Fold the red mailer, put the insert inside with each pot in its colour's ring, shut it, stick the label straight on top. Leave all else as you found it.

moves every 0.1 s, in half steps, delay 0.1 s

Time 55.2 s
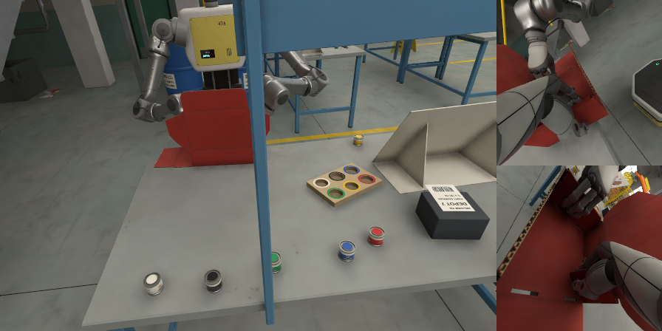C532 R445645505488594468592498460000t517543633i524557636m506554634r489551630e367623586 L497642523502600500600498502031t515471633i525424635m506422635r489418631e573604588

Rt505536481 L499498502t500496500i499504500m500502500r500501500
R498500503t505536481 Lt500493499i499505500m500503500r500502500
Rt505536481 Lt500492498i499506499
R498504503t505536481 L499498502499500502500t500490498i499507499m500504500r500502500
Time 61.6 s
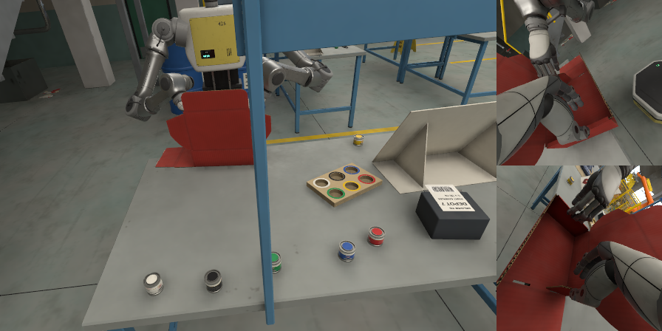C532 R442624509488594469593499463033t514525634i525575635m506574635r488573631e363616579 L495624519507600500600493506047t513481634i524418635m507417635r489417631e574594580

R440486568516472482500t498489500i500511500m500511500r500512500e422486552 L421514459498482509500t498512500i500488500m500489500r500489500
R438496571517470480500t498489500i500511500m500511500r500511500e418482561 L435532467497484508500t498511500i500489500m500489500r500489500
R439502572517470480500m500508500r500508500e419476562 L465560484t498511500i500489500m500489500r500489500
R442504572517470480500t500497500e425474561 L490580497t499509500i500491500m500491500r500491500
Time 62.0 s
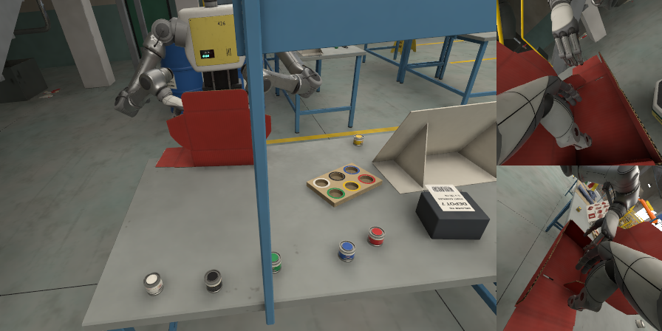C532 R430622523506597478598490482060t512512634i525589636m507588635r488589631e348613589 L479628511500600500598500518076t511495634i525402636m507403636r489402632e562599574

R443504570517468480500e432470559 L503588502i500495500
R442502569517468480500e441470556 L503580502
R440504568517470480500 L502564501
R445514564517472480500 L500542503
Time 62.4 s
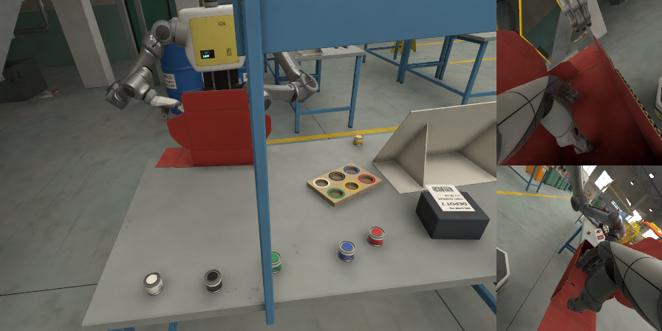C532 R418623539523597492597477502064t512511634i525591635m506591635r488592631e333607603 L479645510500600500598500518091t510502634i525396636m507396635r489395631e559606579

R455538554515476483500 L502524504
R467566538513482489500
R484584518 Lt500499500m500498502
R496580505
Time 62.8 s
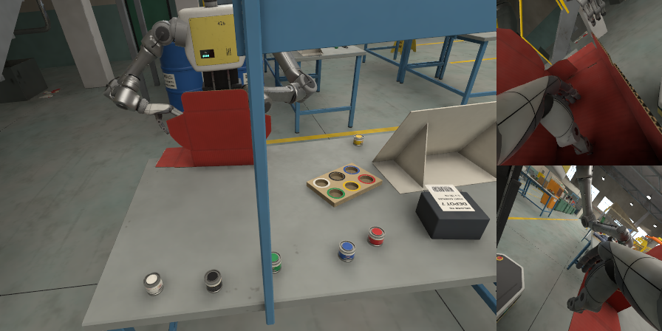C532 R410633549534594505593466514064t512511634i525591635m506591635r488592631e328605613 L478646510499600498598501518091t510504634i525396636m507397634r489395631e558608580

R502544501 Lt500498500m499497502
Lm499496502
R502500501
hold
Lt500497500m499495502
